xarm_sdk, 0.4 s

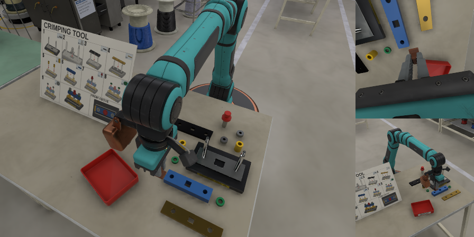R 883 67 111, 0 1 -100, 100 5 0, 11. Base. Camera 1091 219 564, -61 -31 -73, -48 88 3
arm.set_servo_cartesian([883.5, 67.1, 111.0, -179.8, -0.3, 92.8])
arm.set_gripper_position(85)
base.move(0.0, 0.0, 0.0)

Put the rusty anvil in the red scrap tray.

arm.set_servo_cartesian([922.2, -36.3, 100.9, -179.9, -0.1, 92.7])
arm.set_gripper_position(0)
base.move(0.2, 0.2, 0.0)
